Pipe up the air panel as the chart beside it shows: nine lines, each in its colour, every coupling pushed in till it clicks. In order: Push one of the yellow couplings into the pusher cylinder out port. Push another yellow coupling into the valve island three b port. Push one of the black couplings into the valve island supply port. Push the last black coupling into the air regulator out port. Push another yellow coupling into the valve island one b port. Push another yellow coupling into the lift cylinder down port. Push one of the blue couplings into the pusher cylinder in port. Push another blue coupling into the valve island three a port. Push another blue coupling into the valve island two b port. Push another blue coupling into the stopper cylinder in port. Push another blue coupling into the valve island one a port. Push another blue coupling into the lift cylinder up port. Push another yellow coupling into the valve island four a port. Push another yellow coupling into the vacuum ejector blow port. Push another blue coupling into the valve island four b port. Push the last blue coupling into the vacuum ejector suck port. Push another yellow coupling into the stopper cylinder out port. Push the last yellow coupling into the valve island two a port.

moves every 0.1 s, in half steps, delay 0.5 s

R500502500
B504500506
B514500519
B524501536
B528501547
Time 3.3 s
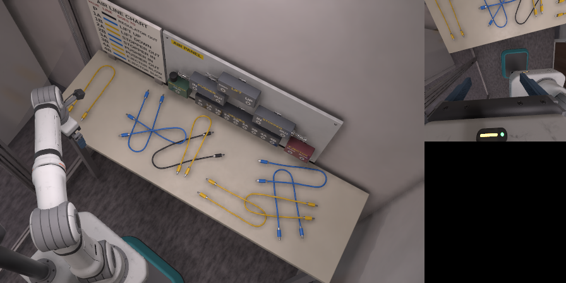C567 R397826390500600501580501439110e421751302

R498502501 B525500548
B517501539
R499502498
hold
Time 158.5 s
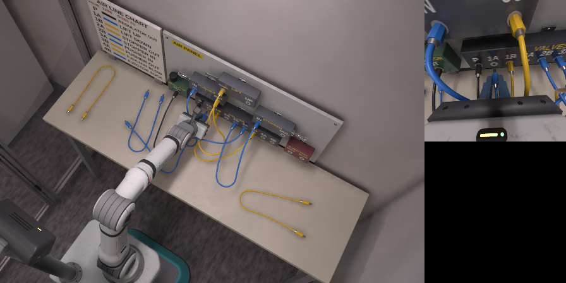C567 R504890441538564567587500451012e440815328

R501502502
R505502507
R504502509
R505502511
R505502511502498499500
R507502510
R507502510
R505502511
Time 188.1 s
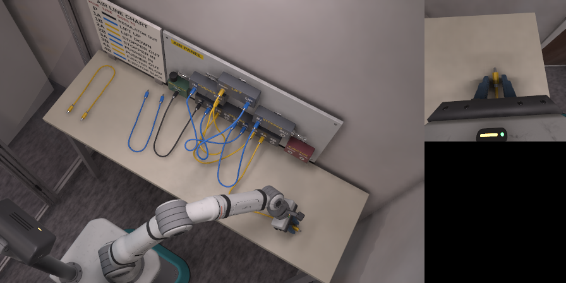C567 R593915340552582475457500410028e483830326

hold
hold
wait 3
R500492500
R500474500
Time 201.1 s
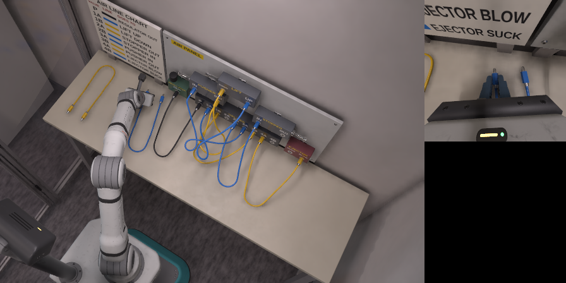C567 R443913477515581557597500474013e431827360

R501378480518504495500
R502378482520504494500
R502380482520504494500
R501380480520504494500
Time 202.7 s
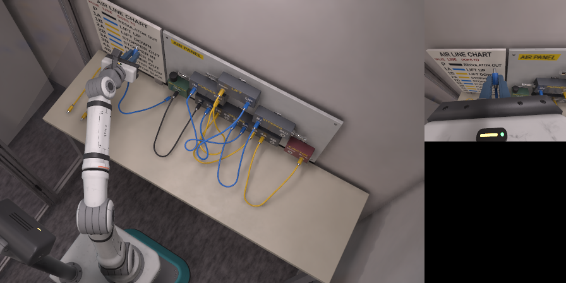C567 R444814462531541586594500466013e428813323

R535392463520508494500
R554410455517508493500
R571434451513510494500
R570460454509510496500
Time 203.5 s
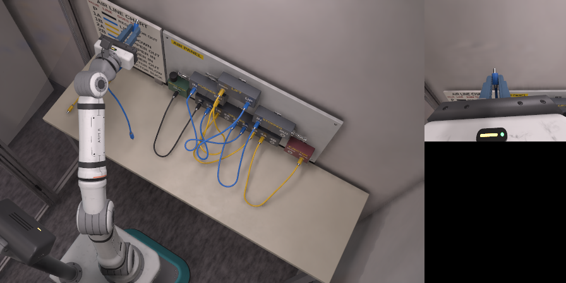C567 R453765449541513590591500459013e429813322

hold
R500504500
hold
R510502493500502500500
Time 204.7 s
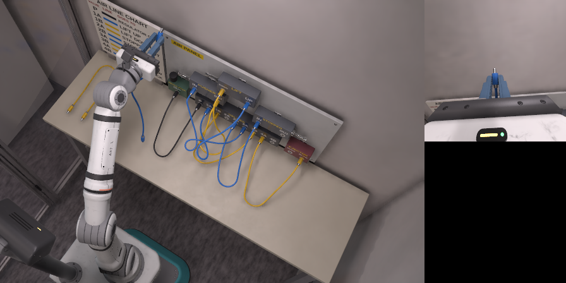C567 R471762438548509587587500451013e430812315

R613514439502514499500
R615514437502514499500
R613512439502514499500
R614512440502514499500
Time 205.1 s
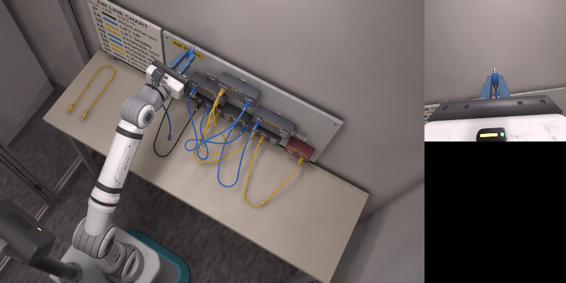C567 R494764426556507583583500444013e429812308

R614514440502514499500
R613514439502514499500
R613514439501514497500
R613514439501514497500
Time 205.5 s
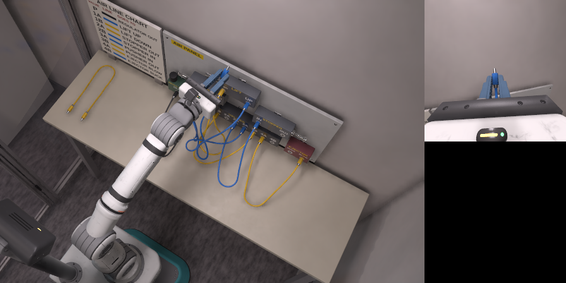C567 R518766412564505577577500436013e429812307

R613514439502514499500
R613514439502514499500
R613514439502514499500
R609524439500512500500
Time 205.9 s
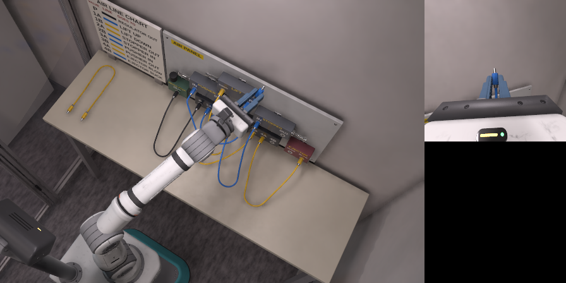C567 R543769399571504570570500429013e434812311

R603538438497510502500
R582562446492506510500
R548594460485500520500
R506612477479492526500
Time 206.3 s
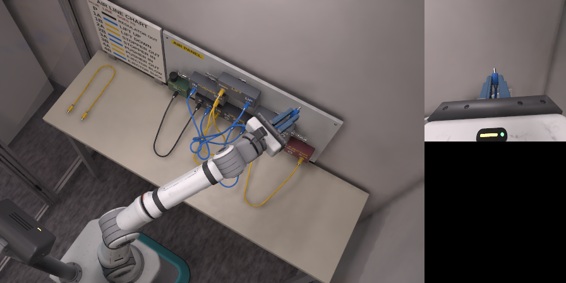C567 R567771386577503563563500423013e446814315

R473618492477488530500
R453618506474484530500
R444616510473482531500
R444618510472482529500
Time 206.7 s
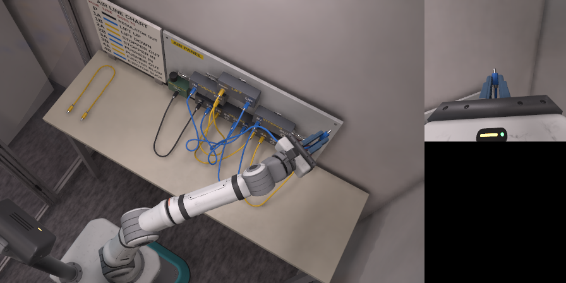C567 R587781374580510559559500419013e459817317

R445618512472484529500
R450618515472484527500
R458620520474484523500
R467622523478484520500
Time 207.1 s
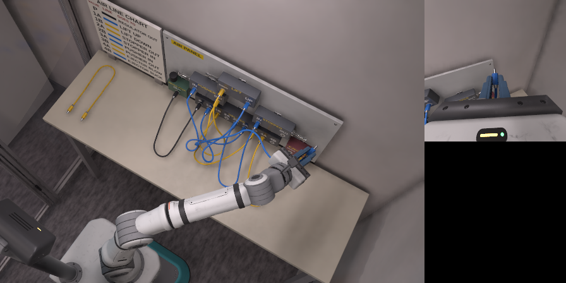C567 R581806373570536562566500425013e456816314

R476622529478484518500
R485622535480486516500
R489622544482488513500
R492616552487490509500
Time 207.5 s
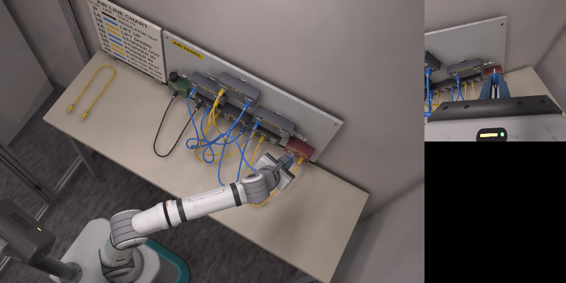C567 R570832376553561559575500434013e453815314

R494608565490490507500
R497600573492490506500
R498588577493492505500
R499570569497494502500
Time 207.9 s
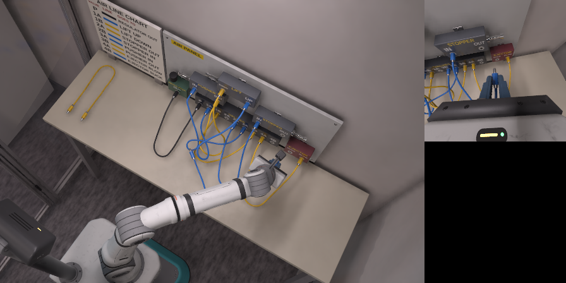C567 R565858383538576554582500442013e456816317

R499550552
R499530530500498500500
R499512513
hold
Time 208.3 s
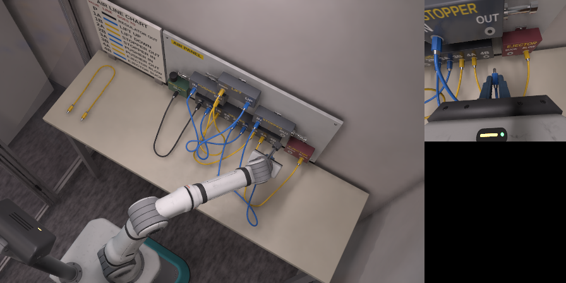C567 R565881397530581550586500449013e464820325

hold
hold
hold
R504482492503502498500
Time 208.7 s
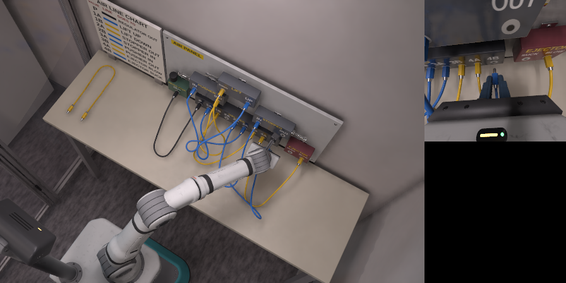C567 R564890407528582550587500451013e470824331

R509460482508506494500
R514434468513512491500
R520416462516516489500
R522400455518518487500
R526392453520520486500
R526390450519522485500
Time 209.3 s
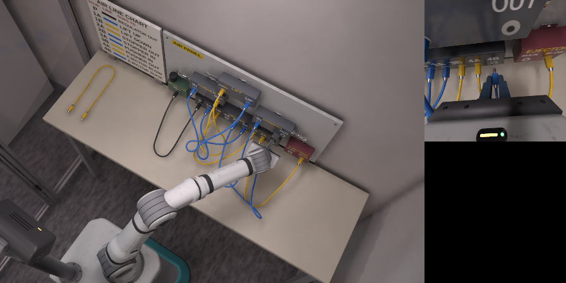C567 R565888407529581550587500450013e470824331

R526390450520522484500
R526390450519520482500
R526390450516520481500
R526390453516520481500
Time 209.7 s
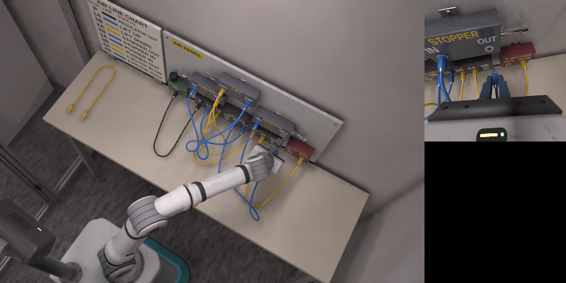C567 R569871399540573556581500441013e463820325

R526390453518520480500
R527390452517522479500
R526390450514522478500
R526390450514520478500
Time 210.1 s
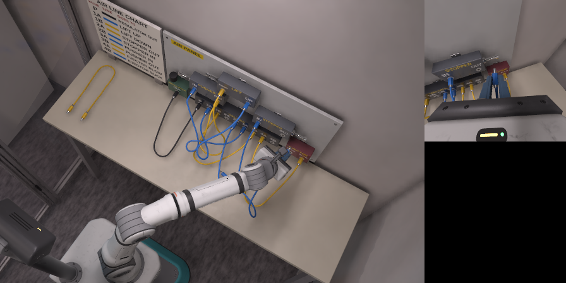C567 R574846388557558558571500429013e455816318

R526392450514520478500
R527392452511522478500
R527390452511522478500
R527390452510520476500
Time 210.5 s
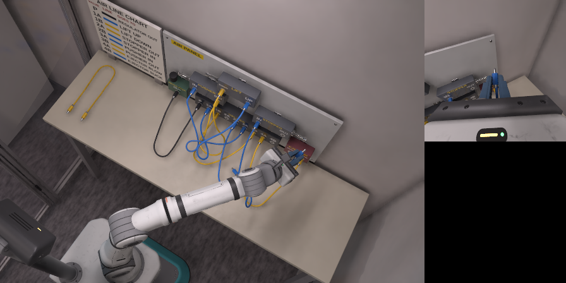C567 R580822377573542554559500419013e451815315

R526392450510520476500
R523396452510520476500
R522406458508518477500
R519428467505514482500
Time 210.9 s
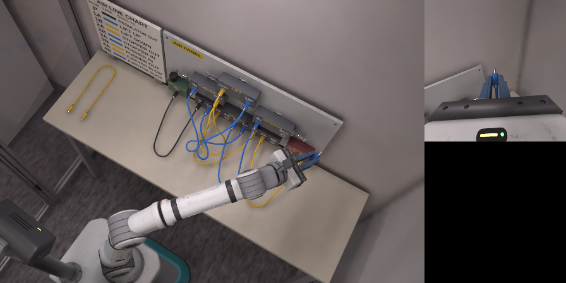C567 R585798366586524545546500411013e452815314

R513452476504510488500
R506476488
hold
hold
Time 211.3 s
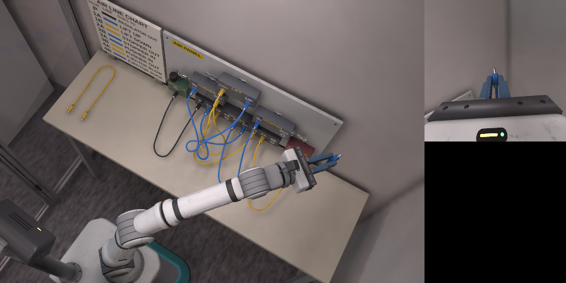C567 R591774356594506533533500405013e458817315

hold
hold
hold
hold
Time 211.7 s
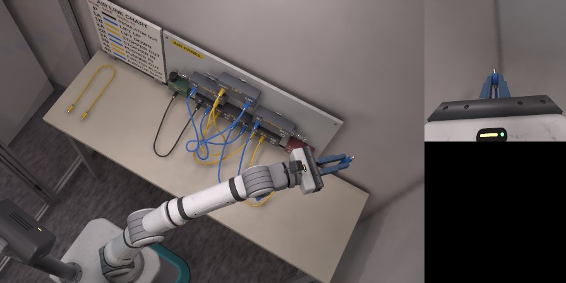C567 R593762351597496525525500403013e464819317

hold
hold
hold
hold
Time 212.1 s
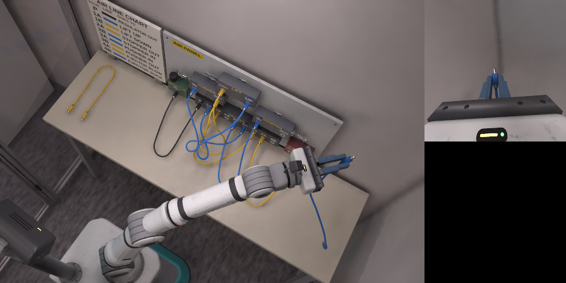C567 R593762351597496525525500403013e464819317

hold
hold
hold
hold
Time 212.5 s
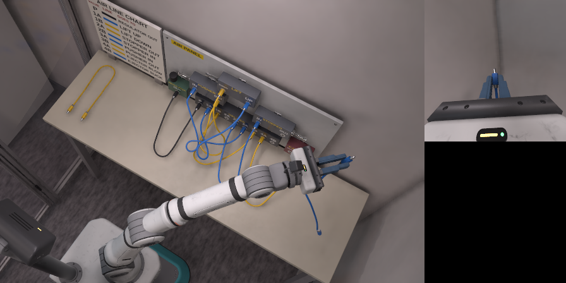C567 R593762351597496525526500403013e464819317

hold
hold
hold
hold
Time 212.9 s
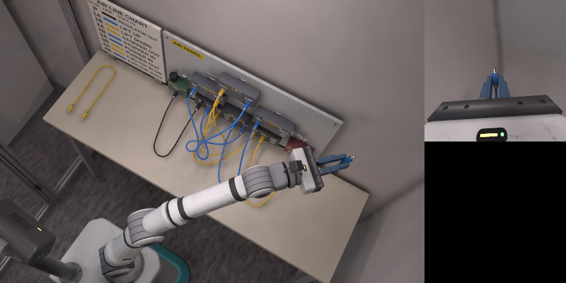C567 R593762351597496525526500403013e464819317

hold
hold
hold
hold
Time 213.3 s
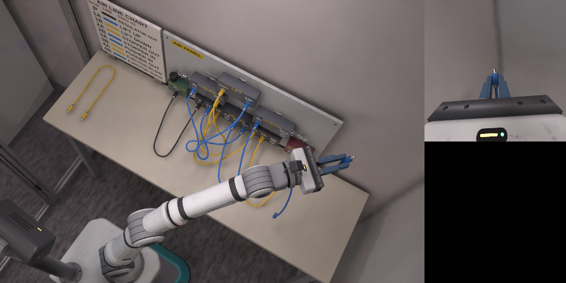C567 R593762351597496525526500403013e464819317

hold
hold
hold
hold
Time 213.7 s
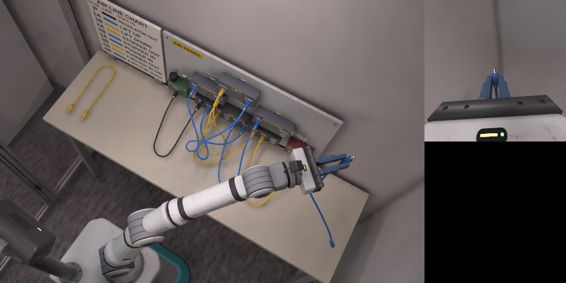C567 R593762351597496525526500403013e464819317

hold
hold
hold
hold
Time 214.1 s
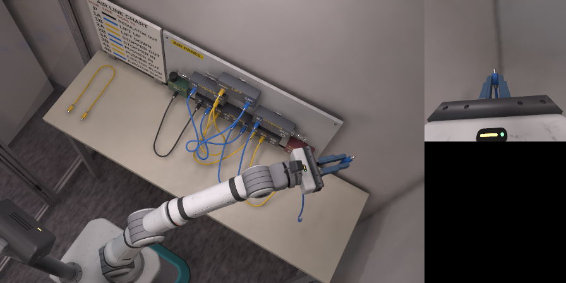C567 R593762351597496525526500403013e464819317

hold
hold
hold
hold
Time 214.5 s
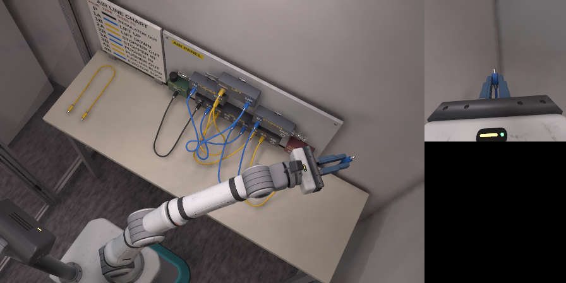C567 R593762351597496525526500403013e464819317

hold
hold
hold
hold
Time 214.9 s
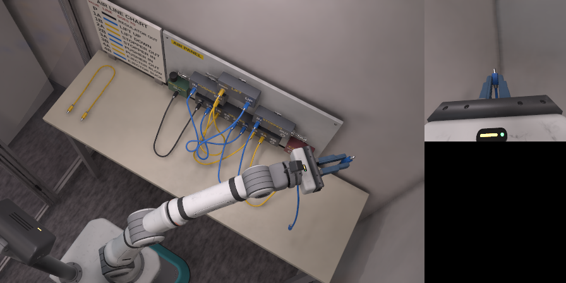C567 R593762351597496525526500403013e464819317

hold
hold
hold
hold
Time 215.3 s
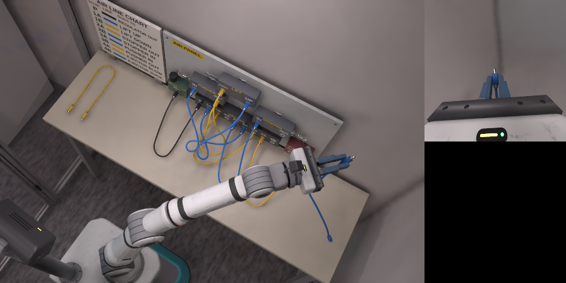C567 R593762351597496525526500403013e464819317

hold
hold
hold
hold
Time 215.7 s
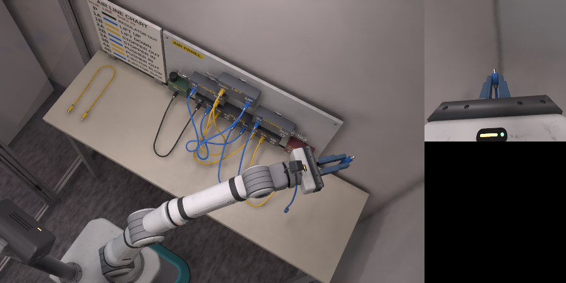C567 R593762351597496525526500403013e464819317

hold
hold
hold
hold
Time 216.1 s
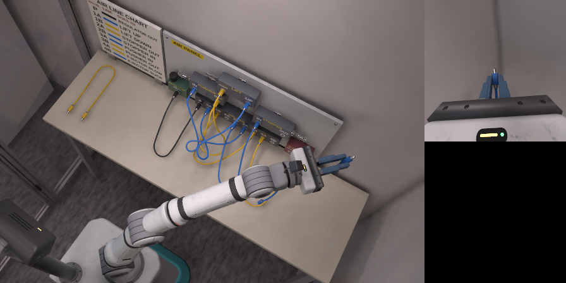C567 R593762351597496525526500403013e464819317

hold
hold
hold
hold
